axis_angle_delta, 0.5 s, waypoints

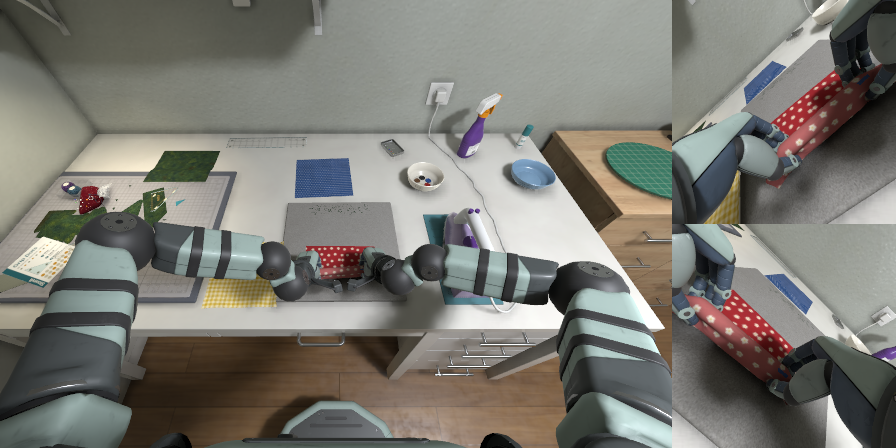R 491 -74 147, 4 19 -98, 100 5 5, 5, tips 13 28 103, 18 47 105, 3 46 105, -10 45 102. L 482 48 147, 6 -19 -98, -100 -5 -5, 6, tips 13 -28 104, 17 -47 105, 3 -46 105, -11 -46 101. Base. Head 0 52. Camera 130 0 815, 61 0 -79, 0 -100 0

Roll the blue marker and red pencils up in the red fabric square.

right position: 0.1 0.0 0.3; rotation: -0.07 1.00 -0.02 5.9; gripper: 0.0; thumb: 0.1 1.4 -0.5; index: -0.1 -0.9 -0.3; middle: 0.1 -0.4 -0.2; ring: 0.0 -0.2 -0.1
left position: 0.1 0.0 0.4; rotation: -0.15 0.99 0.06 6.0; gripper: 0.0; thumb: 0.1 -1.7 -0.6; index: -0.1 0.7 -0.2; middle: 0.0 0.5 -0.2; ring: 0.0 0.1 -0.1
base: 0.0 0.0 0.0
